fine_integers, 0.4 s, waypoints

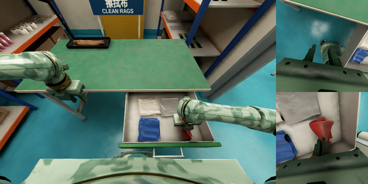R 309 -244 756, 0 -27 -96, -1 -96 27, 4. L 394 281 873, 0 0 -100, 2 -100 0, 41. Base. Head 0 56. Camera 180 0 1261, 56 0 -83, 0 -100 0
30919,-24379,75644,28633,-78,1,397,39422,28113,87251,-31370,-250,-67,4062,0,0,0,4,9794

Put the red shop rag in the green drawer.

30883,-21718,73648,28046,-70,-18,617,39421,28113,87247,-31378,-250,-64,4062,3,1,1,12,9793
